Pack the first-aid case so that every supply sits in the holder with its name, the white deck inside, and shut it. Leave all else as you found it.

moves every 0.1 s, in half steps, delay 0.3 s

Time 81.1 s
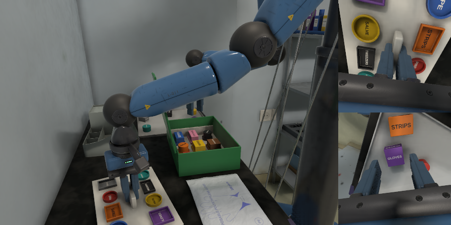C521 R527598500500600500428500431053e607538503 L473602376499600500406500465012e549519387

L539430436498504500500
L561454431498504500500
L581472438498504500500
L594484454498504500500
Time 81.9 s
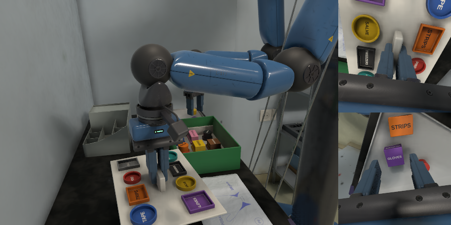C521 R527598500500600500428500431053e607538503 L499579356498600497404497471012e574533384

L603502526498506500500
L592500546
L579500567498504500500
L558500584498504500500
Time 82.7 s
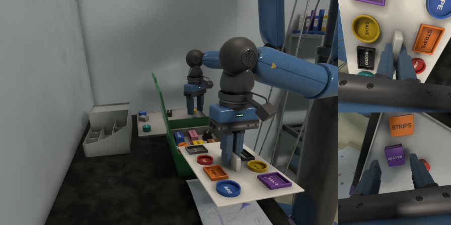C521 R527598500500600500428500431053e607538503 L535580376496600493403495477012e613540397

L487500607500504500500
L481498607500504502500
L475498607500504502500
L471498607500504502500
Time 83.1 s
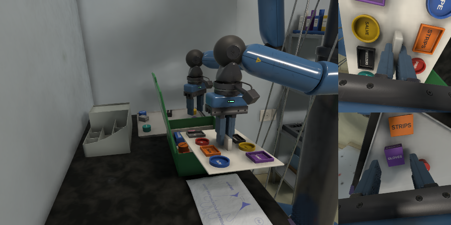C521 R527598500500600500428500431053e607538503 L534580402496600492402494481012e614540395

L469500605500504500500
L468504597500504500500
L470506587500504502500
L475512565500504502500
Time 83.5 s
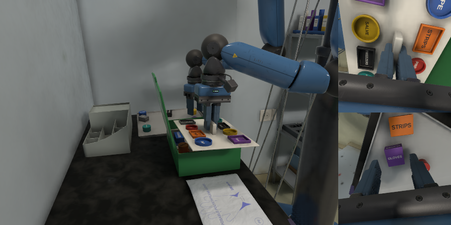C521 R527598500500600500428500431053e607538503 L527580425495599491402493484012e603540397

L482518543
L491512520
hold
L500498502
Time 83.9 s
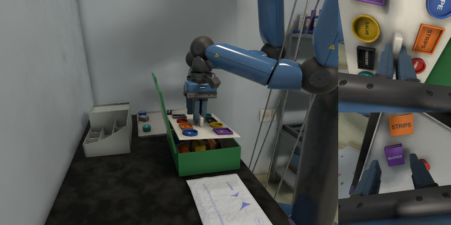C521 R527598500500600500428500431053e607538503 L522584437494599490401492486012e594539403

hold
hold
hold
L502500500
L504504500498502498500
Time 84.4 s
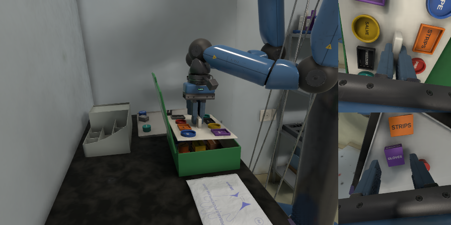C521 R527598500500600500428500431053e607538503 L522584438494599491401492486012e594539403

L506506502
L506506504
L506508504498500500500
L504506506
L502504508
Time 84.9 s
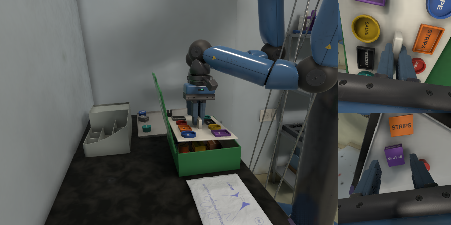C521 R527598500500600500428500431053e607538503 L523585438494599490401493487012e594539403

L502506506
L502508504500500498500
L502512504
L500510506500502498500
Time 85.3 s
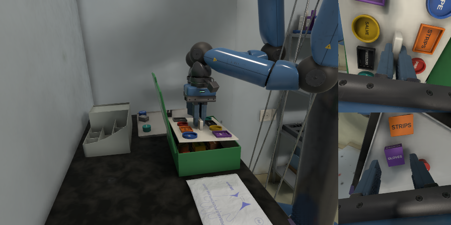C521 R527598500500600500428500431053e607538503 L524587439494599489401493487012e594539403

L500508504
L500510504502502498500
L500512502502502496500
L500512502
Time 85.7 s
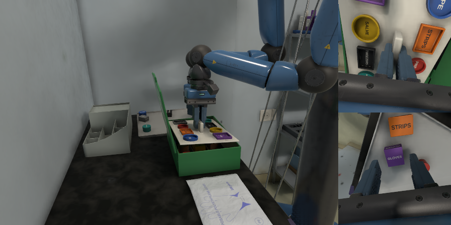C521 R527598500500600500428500431053e607538503 L524589439495599489401494486012e594539403

L500512502502502498500
L500510502504500498500
L500510502
L500510502502500498500
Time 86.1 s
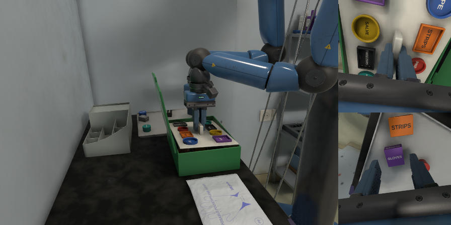C521 R527598500500600500428500431053e607538503 L524592439497600491401496486012e594539403

L500510502504500498500
L500510500
L500510500504500498500
L498510500
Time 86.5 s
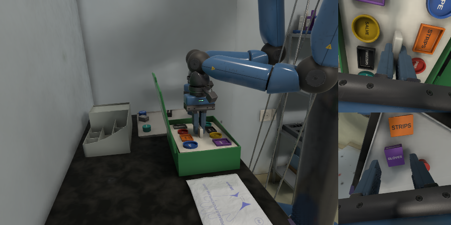C521 R527598500500600500428500431053e607538503 L524594439499600493401498486012e594539403

L498508500504500500500
L500508498504500500500
L500510498504500500500
L498510500506500500500
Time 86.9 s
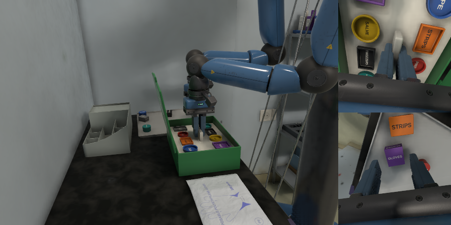C521 R527598500500600500428500431053e607538503 L523597439500600496401499486012e594539403

L500506498
L500502498
hold
hold
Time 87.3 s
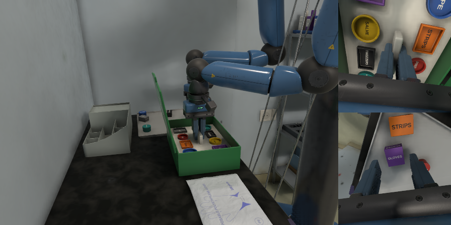C521 R527598500500600500428500431053e607538503 L523599438500600501401500486012e595539402

L500502500500500500514
hold
hold
hold
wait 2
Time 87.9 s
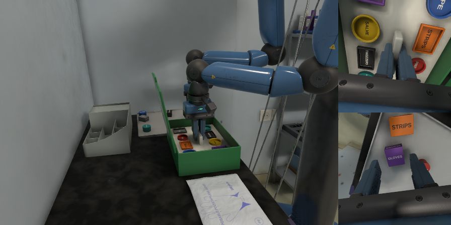C521 R527598500500600500428500431053e607538503 L523599438500600501401500486012e595539402

L502488498
L504466490
L505450474
L510446448
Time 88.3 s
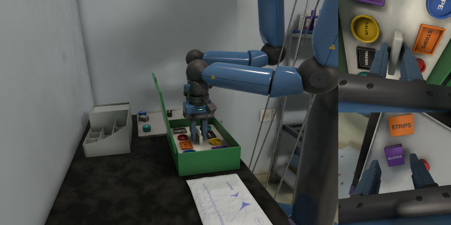C521 R527598500500600500428500431053e607538503 L523598438500600501401500486026e595539402

L515452425
L518466413498500500500
L518480405
L520490403
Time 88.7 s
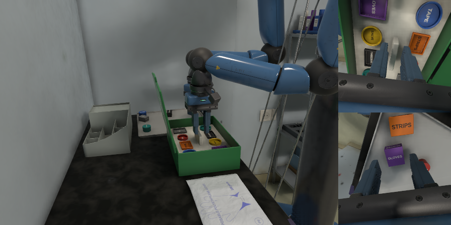C521 R527598500500600500428500431053e607538503 L526586425500600501401500486026e600540398

L520496403
L518498403
L518500403
L520500401
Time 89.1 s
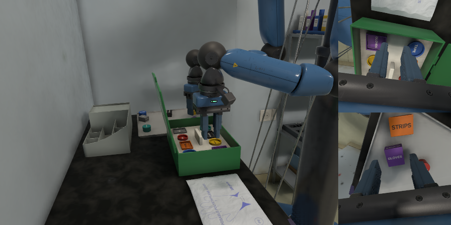C521 R527598500500600500428500431053e607538503 L530584406500600501401500486026e608540396

L518500401
L518500405
L516500413
L513502427
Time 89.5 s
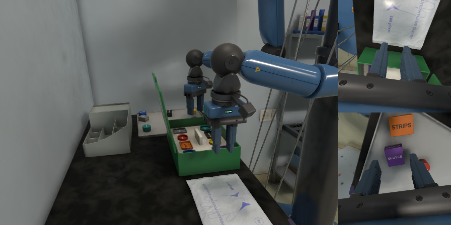C521 R527598500500600500428500431053e607538503 L535584382500600501401500486026e613540397

L510502448
L505500476
hold
L500500500
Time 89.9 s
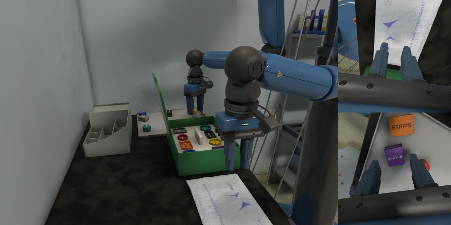C521 R527598500500600500428500431053e607538503 L538584369500600500401500486026e612540398

hold
R500506500
R498524502500498500500
R496536502500496500500
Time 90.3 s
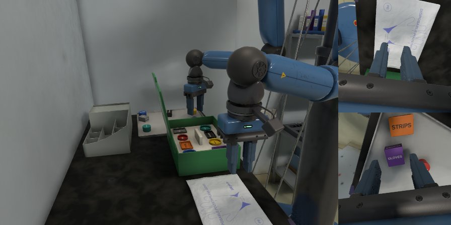C521 R527598500500600500428500431053e607538503 L538584368500600500401500486026e611540398

R498536500
R500528500
R500518500
R500510500
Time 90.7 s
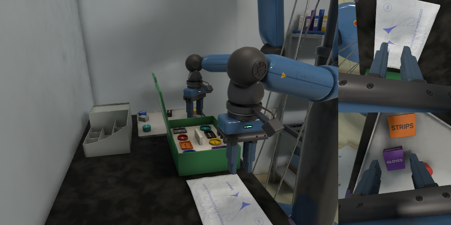C521 R527606500500600500429500429053e606539503 L538584368500600500401500486026e611540398

hold
hold
R500500500500500500480
hold
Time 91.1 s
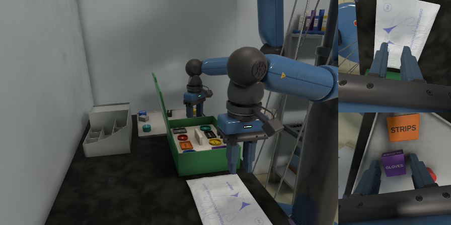C521 R527608500500600500429500429053e606539503 L538584368500600500401500486026e611540398

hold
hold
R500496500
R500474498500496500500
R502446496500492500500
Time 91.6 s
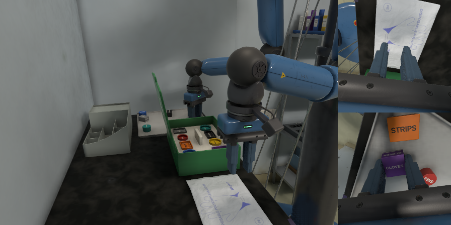C521 R527608500500600500429500429035e606539503 L538584368500600500401500486026e611540398

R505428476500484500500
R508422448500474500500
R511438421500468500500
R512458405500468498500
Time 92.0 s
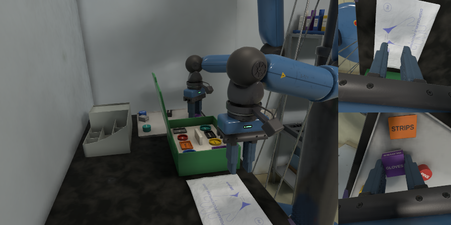C521 R527600499500600500433500426035e607538504 L538584368500600500401500486026e611540398

R512474395500470498500
R511486391500468500500
R513496391498468500500
R515500389498468498500
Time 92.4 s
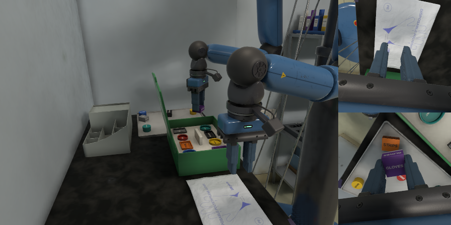C521 R530587478500600501454500411035e603539508 L538584368500600500401500486026e611540398

R515500389500468498500
R513500389498470500500
R513502389498470500500
R513504391498468498500
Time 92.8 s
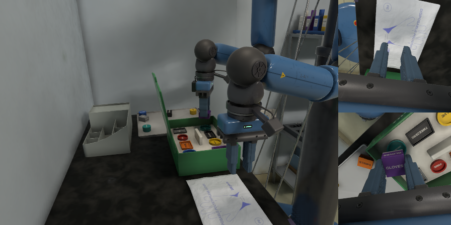C521 R533586457500600501474501403035e594540505 L538584368500600500401500486026e611540398

R514508397498470498500
R512512405500472500500
R509516426500478500500
R506518450498484500500
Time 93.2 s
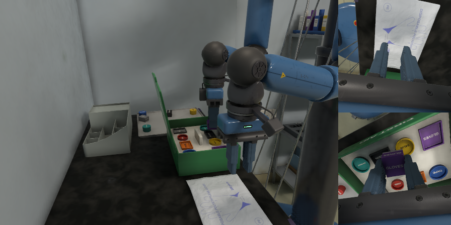C521 R537587431500600500500500400035e584539494 L538584368500600500401500486026e611540398

R503514474498490500500
R502506492
hold
hold
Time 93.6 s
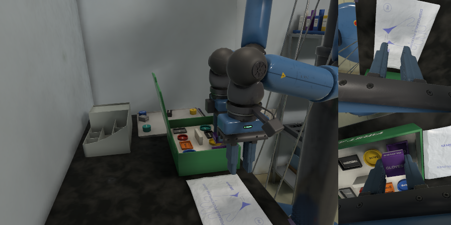C521 R539591419500600501513501401035e581538486 L538584368500600500401500486026e611540398

R500512500
R500526500498500500500
R500522502
R500514502
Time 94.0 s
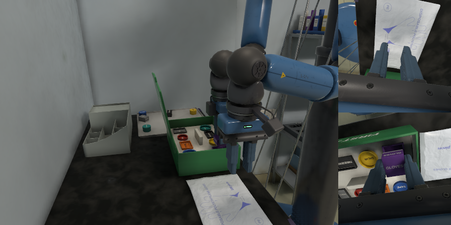C521 R539591419500600500514500401035e581538486 L538584368500600500401500486026e611540398

R500512500
R500514500
R500512500
R500508500
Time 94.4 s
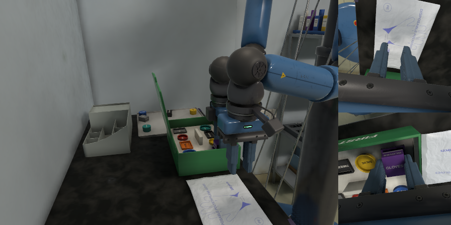C521 R539596419500600500514500401035e581538487 L538584368500600500401500486026e611540398

hold
hold
R500500500500500500505
hold
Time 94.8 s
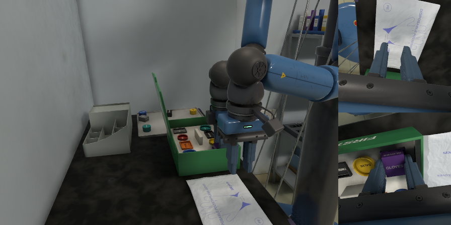C521 R539598419500600500514500401035e581538487 L538584368500600500401500486026e611540398

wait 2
R500494500
R500470500
R498448508
R492458544
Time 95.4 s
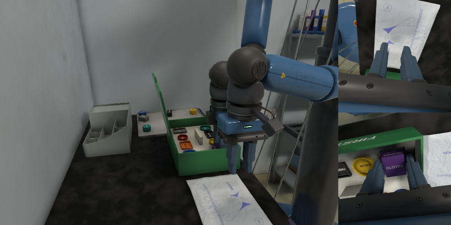C521 R538598419500600500514500401040e581538487 L538584368500600500401500486026e611540398

R486480583500502500513
R480492601
R479496605502500500500
R478498603
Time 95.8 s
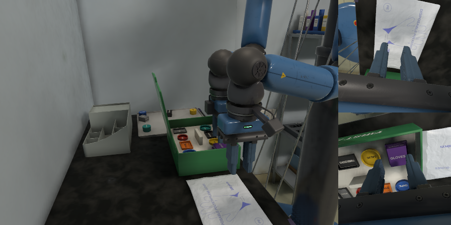C521 R537590425500600499513499401040e583539493 L538584368500600500401500486026e611540398

R476500603
R472502603
R468502601
R462500600
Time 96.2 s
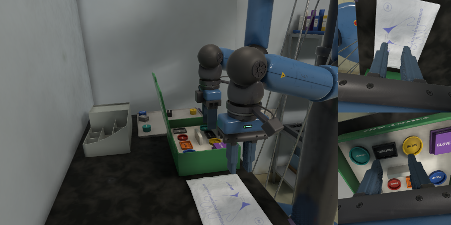C521 R532589448500600499513499401053e591540503 L538584369500600500401500486026e611540398

R454500594
R438502583
R421502567
R408500548
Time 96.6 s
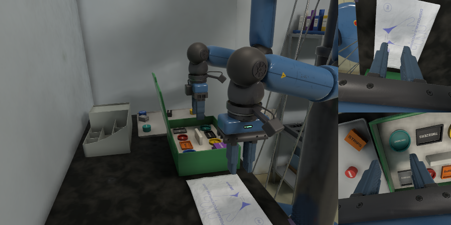C521 R524589470500600499513499401053e595540504 L538584368500600500401500486026e611540398

R399500532
R395504521
R394508513
R398514508
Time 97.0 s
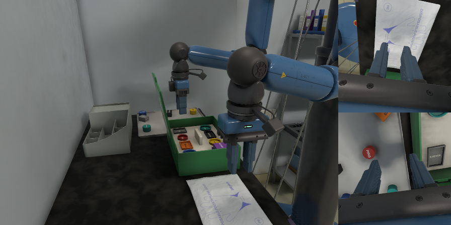C521 R503589484500600499513499401053e580539500 L538584368500600500401500486026e611540398

R406522504
R430532503
R456536502
R480524501
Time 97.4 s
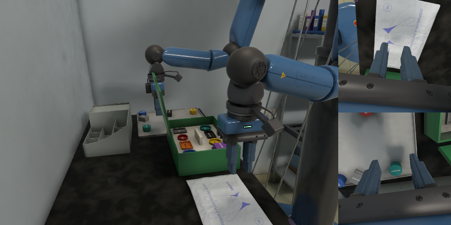C521 R480593485501600500513500401053e559534497 L538584368500600500401500486026e611540398

hold
hold
R502500498
R500504498
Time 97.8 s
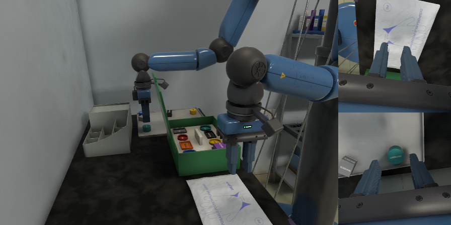C521 R474598486500600500513500401053e553532497 L538584368500600500401500486026e611540398

R500520498500498500500
R498536496
R498538496
R500532500
